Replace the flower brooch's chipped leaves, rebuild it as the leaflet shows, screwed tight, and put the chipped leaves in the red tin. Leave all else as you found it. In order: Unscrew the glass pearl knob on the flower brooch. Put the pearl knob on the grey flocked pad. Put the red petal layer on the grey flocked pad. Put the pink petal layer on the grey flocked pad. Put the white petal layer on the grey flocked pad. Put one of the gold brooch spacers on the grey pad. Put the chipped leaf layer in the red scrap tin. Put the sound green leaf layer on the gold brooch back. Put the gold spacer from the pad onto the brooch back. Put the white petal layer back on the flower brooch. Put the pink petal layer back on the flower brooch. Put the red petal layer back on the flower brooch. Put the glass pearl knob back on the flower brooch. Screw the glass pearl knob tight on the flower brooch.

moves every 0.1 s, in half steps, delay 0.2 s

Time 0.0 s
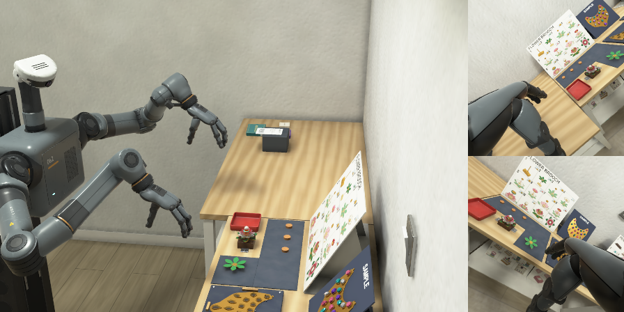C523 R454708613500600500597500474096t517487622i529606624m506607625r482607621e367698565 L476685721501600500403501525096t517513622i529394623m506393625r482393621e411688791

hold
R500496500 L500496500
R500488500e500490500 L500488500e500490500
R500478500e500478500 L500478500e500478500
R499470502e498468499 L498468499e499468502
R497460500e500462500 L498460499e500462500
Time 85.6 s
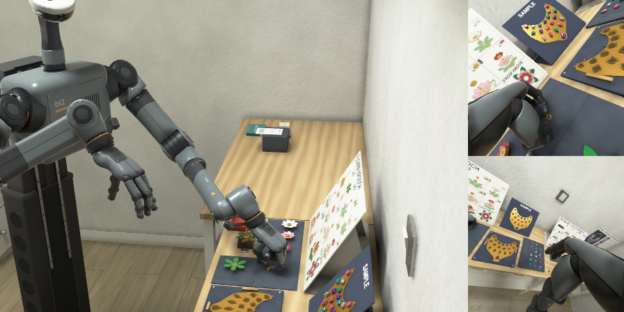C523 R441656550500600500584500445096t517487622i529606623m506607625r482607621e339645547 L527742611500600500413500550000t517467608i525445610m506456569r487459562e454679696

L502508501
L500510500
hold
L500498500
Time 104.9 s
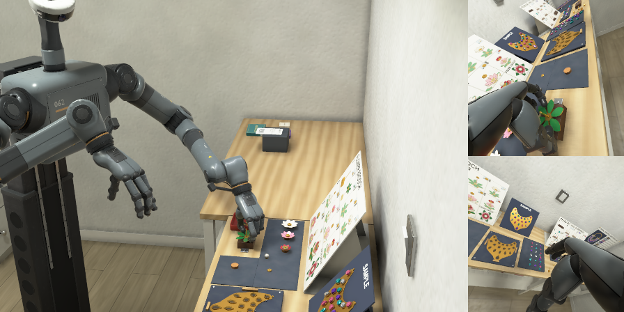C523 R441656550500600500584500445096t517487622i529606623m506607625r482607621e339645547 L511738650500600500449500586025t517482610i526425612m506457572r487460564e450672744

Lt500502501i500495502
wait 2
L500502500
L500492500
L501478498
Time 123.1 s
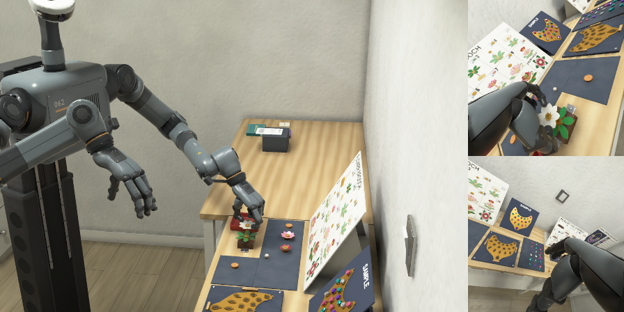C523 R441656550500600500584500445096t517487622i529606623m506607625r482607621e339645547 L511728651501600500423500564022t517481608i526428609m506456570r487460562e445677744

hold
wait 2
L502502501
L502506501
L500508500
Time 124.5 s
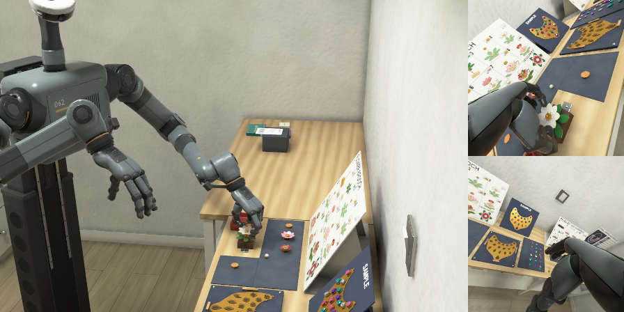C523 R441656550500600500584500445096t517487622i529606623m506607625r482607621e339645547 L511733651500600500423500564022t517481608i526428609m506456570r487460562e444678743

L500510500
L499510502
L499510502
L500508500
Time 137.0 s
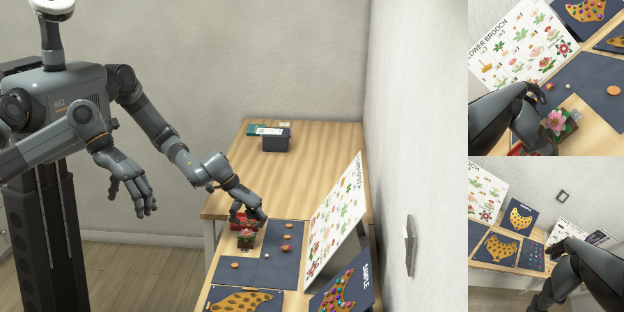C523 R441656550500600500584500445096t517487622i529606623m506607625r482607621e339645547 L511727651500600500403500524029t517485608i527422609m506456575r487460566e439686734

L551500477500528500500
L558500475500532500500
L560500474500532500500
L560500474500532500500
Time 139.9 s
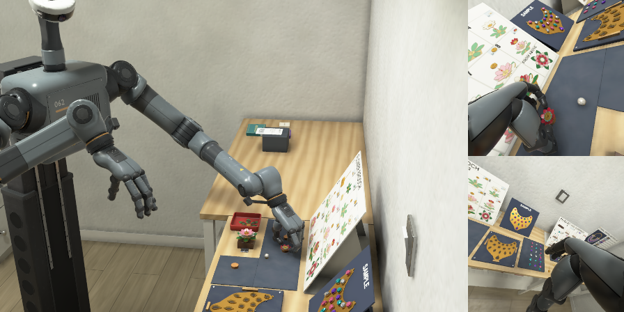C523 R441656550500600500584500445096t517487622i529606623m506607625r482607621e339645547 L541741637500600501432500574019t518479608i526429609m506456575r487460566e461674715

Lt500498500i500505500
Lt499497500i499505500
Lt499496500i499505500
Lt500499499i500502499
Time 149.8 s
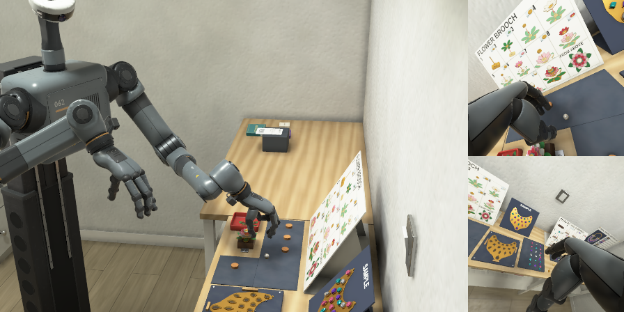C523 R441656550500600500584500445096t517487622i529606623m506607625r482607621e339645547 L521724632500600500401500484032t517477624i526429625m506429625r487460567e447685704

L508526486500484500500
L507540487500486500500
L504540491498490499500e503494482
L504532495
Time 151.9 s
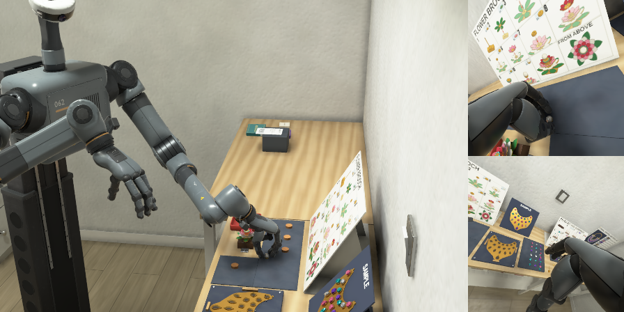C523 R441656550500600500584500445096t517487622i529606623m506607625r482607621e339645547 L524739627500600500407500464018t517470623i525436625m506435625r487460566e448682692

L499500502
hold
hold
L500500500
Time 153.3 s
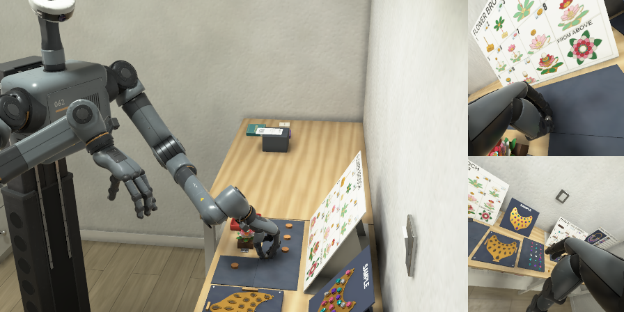C523 R441656550500600500584500445096t517487622i529606623m506607625r482607621e339645547 L524739627500600500407500464007t517466623i524442625m506442624r487460567e448682692

Lt500498500i500503499m500499500
Lt501493498i500505499m500500499r500500498
Lt500494499r500500497
hold
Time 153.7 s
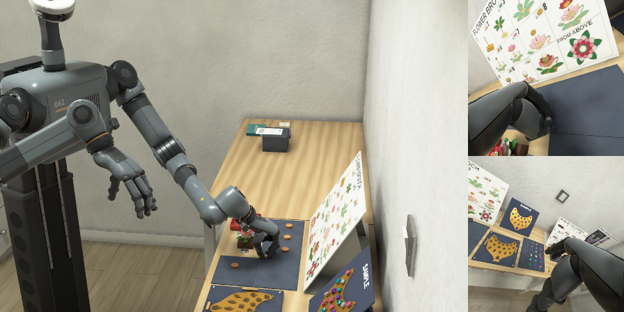C523 R441656550500600500584500445096t517487622i529606623m506607625r482607621e339645547 L524739627500600500407500464007t517467624i524444625m506444625r487460567e448682692

Li500503499r500500497
hold
hold
L500492500
L500484500
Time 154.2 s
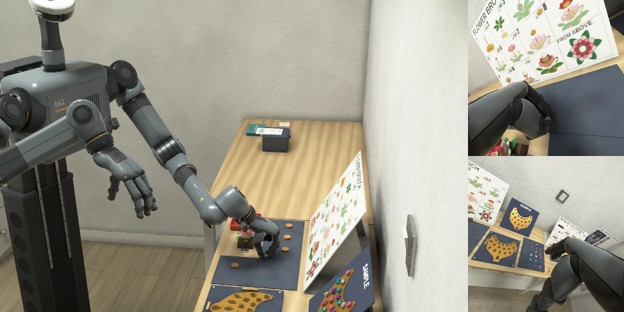C523 R441656550500600500584500445096t517487622i529606623m506607625r482607621e339645547 L524739627500600500407500464005t516466624i524444625m506444624r487460562e448682692

L499472504
L495462511
L484458526
L474460543500496500500t501496499r500499499
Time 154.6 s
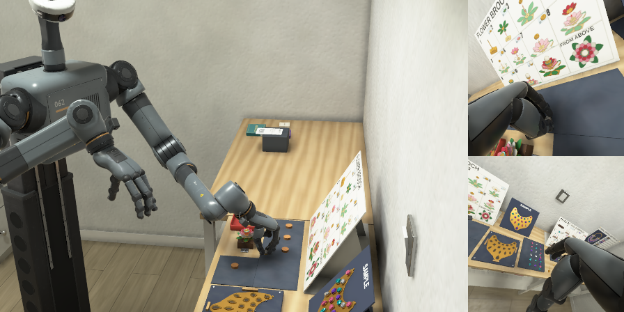C523 R441656550500600500584500445096t517487622i529606623m506607625r482607621e339645547 L524735628500600500407500464005t516466624i524445625m506444624r487460562e448683693

L466464557500484500500t501495499
L462472566500468500500i500504499r500499498
L462484566503450500500
L465494559503434500500
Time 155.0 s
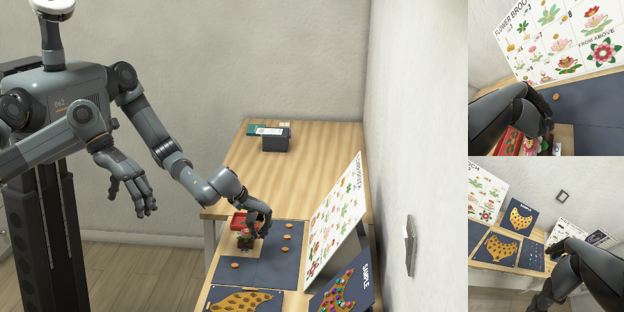C523 R441656550500600500584500445096t517487622i529606623m506607625r482607621e339645547 L518726638500600499410500456005t516466624i524445625m506444624r487459561e444687701

L473500545502424501500e487502463
L483500530502418501500e493492438
L495498514501416498500e477482392
L499500502503420500500e468466366
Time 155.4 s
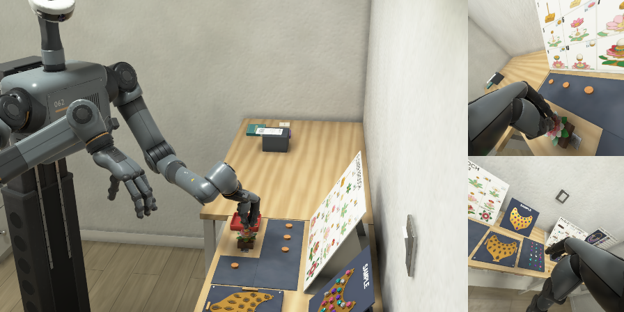C523 R441656550500600500584500445096t517487622i529606623m506607625r482607621e339645547 L511725650501600499443500418004t516466624i524445625m506444624r487459560e439689699

L494502495503434502500e480456384
L492504494502448501500e495456418
L495504496503468500500e501470454
L498504499503486500500
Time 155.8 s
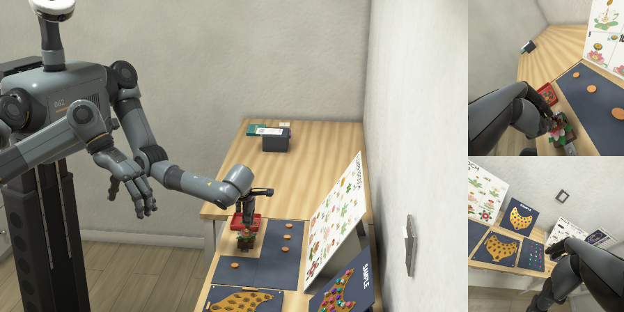C523 R441656549500600500584500445096t517487622i529606623m506607625r482607621e339645547 L511725651500600500495500400004t516466624i524445625m506444624r487459560e434683676

L500502500500494500500i500503499
L500502500t501496499
hold
Lr500500501
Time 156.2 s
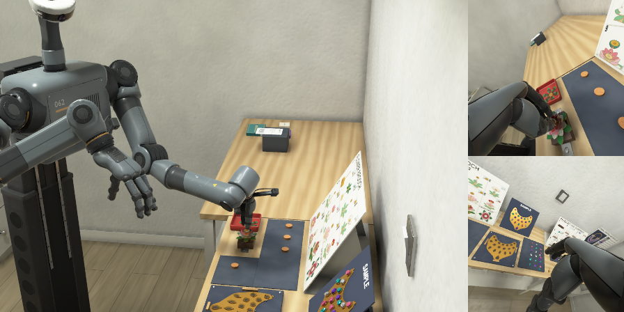C523 R441656550500600500584500445096t517487622i529606623m506607625r482607621e339645547 L511725651500600500507500400004t516466624i524445625m506444624r487459560e435679670

hold
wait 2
L500504500
L498506499
L500504500
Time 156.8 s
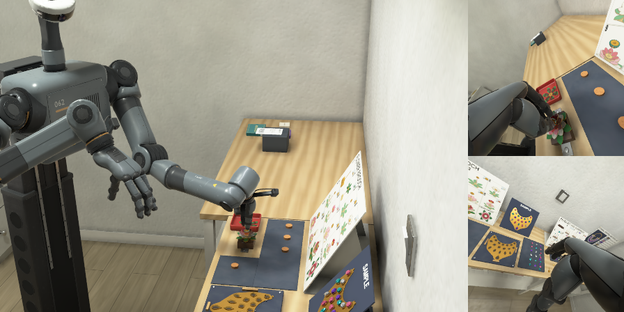C523 R441656550500600500584500445096t517487622i529606623m506607625r482607621e339645547 L511726651500600500507500400004t517466624i524445625m506444624r487459561e435679670

L500504500e504504508
L499506502e505504511
L500506503e503502507
L500504500e502502504
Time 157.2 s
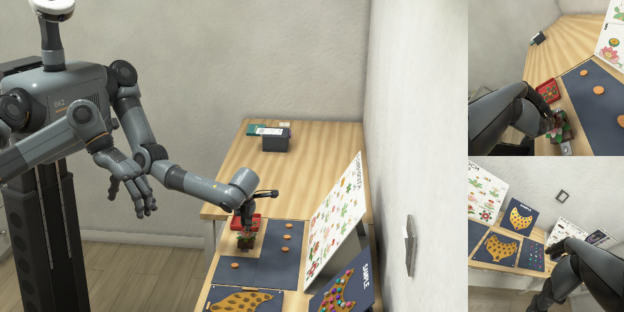C523 R441656550500600500584500445096t517487622i529606623m506607625r482607621e339645547 L511727651500600500506500400004t517466624i524445625m506444624r487459561e435679670

L500500500
hold
hold
hold
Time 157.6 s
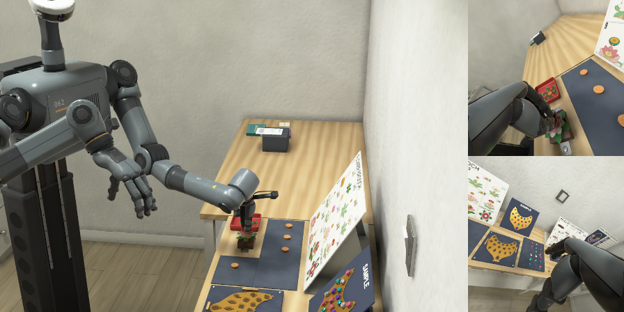C523 R441656550500600500584500445096t517487622i529606623m506607625r482607621e339645547 L510727651500600500506500400005t517466624i524445625m506444624r487459561e436680671

hold
hold
L502500501500528500500e490520525
L503498500500558500500e486542561
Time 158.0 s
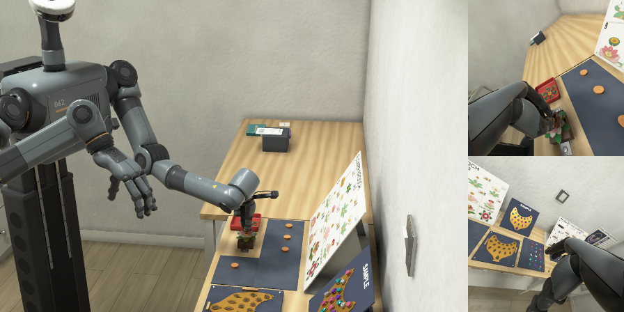C523 R441656550500600500584500445096t517487622i529606623m506607625r482607621e339645547 L511727651500600500506500400005t517466624i524445625m506444624r487459561e436680671

L502498501498586499500e491554605
L498502499499606502500t501495498r500500499e487552624
L495502496499616502500t500494498i500503499m500501500e483540626
L495502496499618502500e488526629
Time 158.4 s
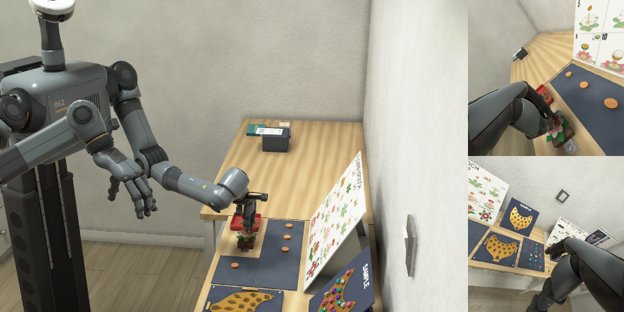C523 R441656549500600500584500445096t517487622i529606623m506607625r482607621e339645547 L511727651501600500467500406004t517465624i524446624m506444624r487459561e434687684

L495500496499618502500
L497500498499618502500e500496623
L498500499497618500500
L497500500496616502500
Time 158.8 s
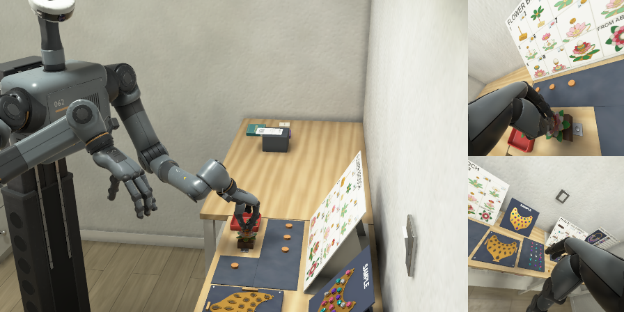C523 R441656550500600500584500445096t517487622i529606623m506607625r482607621e339645547 L510727650500600501406500466003t517464623i524446624m506444624r487459560e431693712

L497498500496616502500e542448602
L498500499496616502500
R501500498 L500500500496612502500
L502500501496608502500
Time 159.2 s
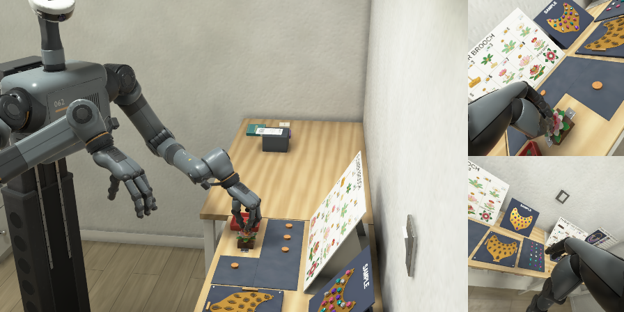C523 R441656550500600500584500445096t517487622i529606623m506607625r482607621e339645547 L509727649500600501415500553002t517464623i524446624m506444624r487459560e437686736

L503500502498606503500e575430505
L502502501499606502500
L502502501498608503500
L502502501498614503500
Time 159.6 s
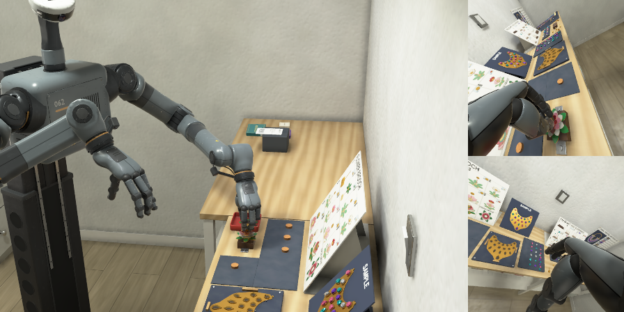C523 R441656550500600500584500445096t517487622i529606623m506607625r482607621e339645547 L509727650500600501482499598002t517464623i524447624m506444624r487459560e453670744

L503502500498618503500
L501502498499616504500
L501502498500604503500t499496499e540472396
L501502498502582501500
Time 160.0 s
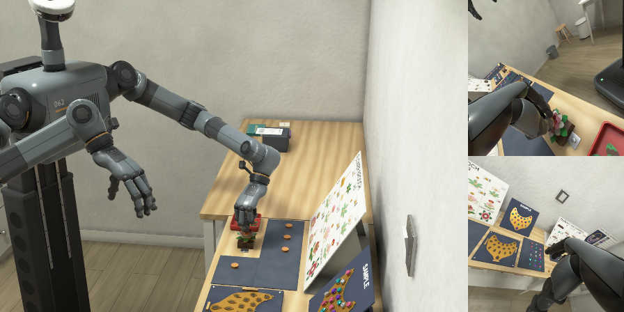C523 R441656550500600500584500445096t517487622i529606623m506607625r482607621e339645547 L509727650501600500563500578002t517464623i524447624m506445624r487459560e466664729

L500502500502552501500
L500502500502522501500
hold
L501502498500500500500
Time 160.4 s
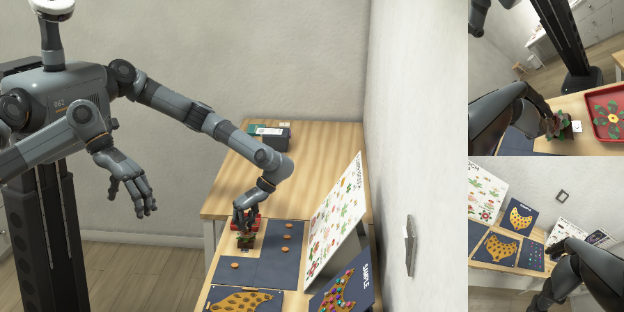C523 R441656549500600500584500445096t517487622i529606623m506607625r482607621e339645547 L509727650500600500596500527002t517465623i524447624m506445624r487459560e472659712

hold
Lt500498500i500501500
L500500497t500501500i500499500m500499500
L501500498500490500500
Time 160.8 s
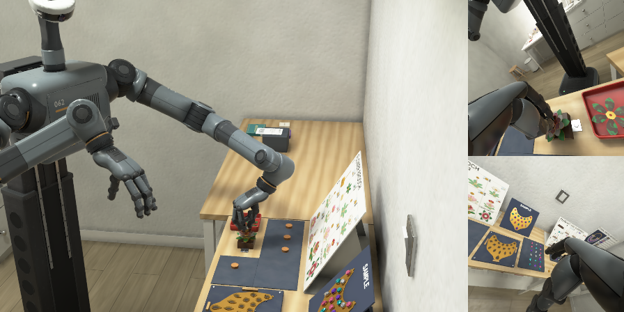C523 R441656550500600500584500445096t517487622i529606623m506607625r482607621e339645547 L509727650500600500597500524002t517465623i524447624m506444624r487459560e472659711

L504500501500474500500t500502500i500498500m500498500
L504498498500444500500t500502500i500497500m500497500
L501498498500410500500t500503500i500496500m500496500
L500498500500392500500t500506500i501490500m500493500r500501503e466514606
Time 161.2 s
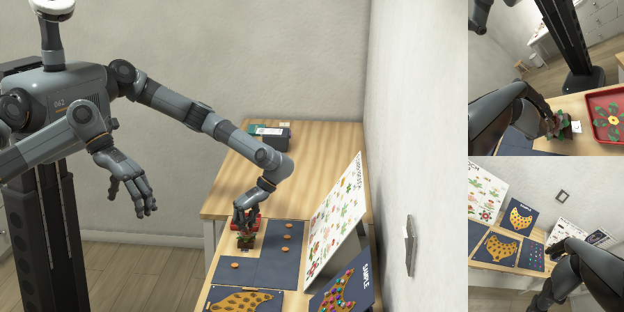C523 R441656549500600500584500445096t517487622i529606623m506607625r482607621e339645547 L509727650500600500592500538006t517467623i524445624m506443624r487459560e472659713

L499496502498388499500t500504500r500501505
L498494499498392499500t500502500r500501505
L500494497498398499500t500499500i500498500
L501496496500402497500t500499500r500500502e451516558
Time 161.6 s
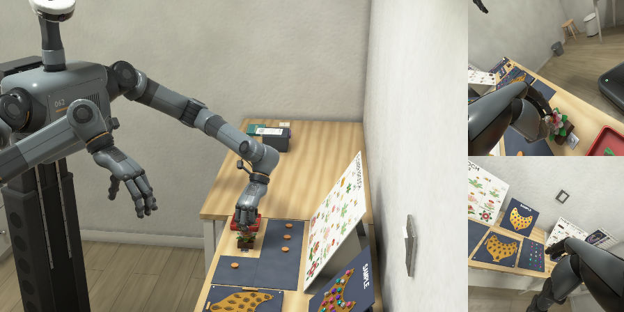C523 R441656550500600500584500445096t517487622i529606623m506607625r482607621e339645547 L509727651500600501537499593019t517472623i525436624m506436624r487460564e465663734

L500496497500402497500
L499496494497402498500
L499496494498398496500e430578484
L501496496500392497500
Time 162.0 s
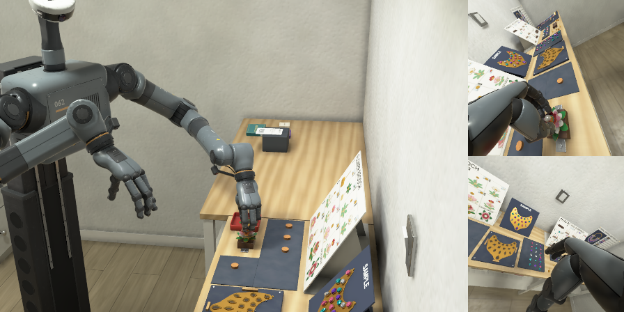C523 R441656550500600500584500445096t517487622i529606623m506607625r482607621e339645547 L509726650499600501464499593019t517471623i525435624m506436624r487460566e454666747

L504496495500386497500
L505498496502386497500
L504500498502386497500
L504500498502388497500e486534389
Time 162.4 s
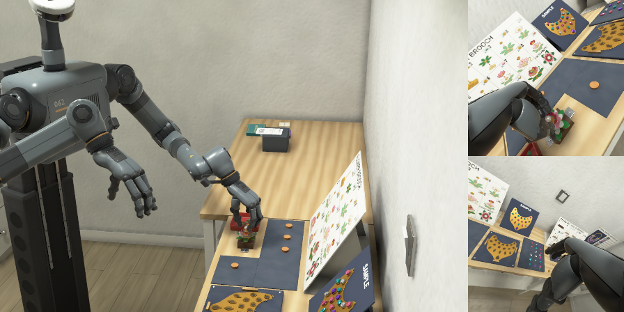C523 R441656550500600500584500445096t517487622i529606623m506607625r482607621e339645547 L509726650499600499407499537019t517471623i525435624m506436624r487460566e440683739

L506498499504388498500
L506498499504388498500
L504498498503386500500
L503500500503390500500e517476384
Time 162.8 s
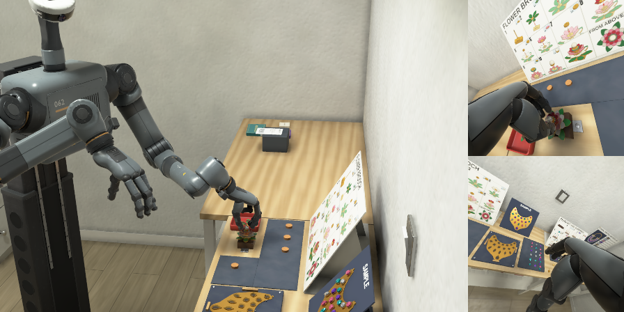C523 R441656550500600500584500445096t517487622i529606623m506607625r482607621e339645547 L510726650500600499411499454019t517471623i525435624m506436624r487460566e435692715

L503498500502402497500e512468391
L504496501502412497500e490462377
L500498500502424501500e485454381
L492506497503446502500e495458418
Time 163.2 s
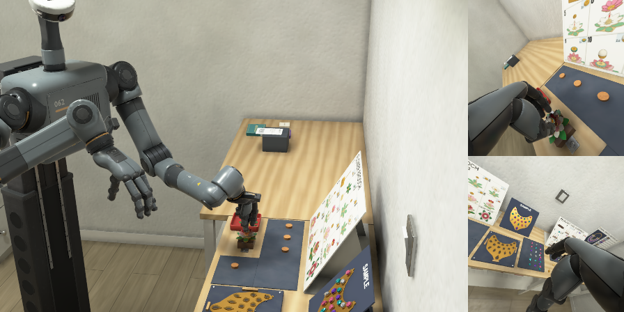C523 R441656550500600500584500445096t517487622i529606623m506607625r482607621e339645547 L511726650501600499470500405019t517471623i525435624m506436624r487460566e437688690

L495506496503468500500e503472455
L498502499500484500500
L499500502
hold
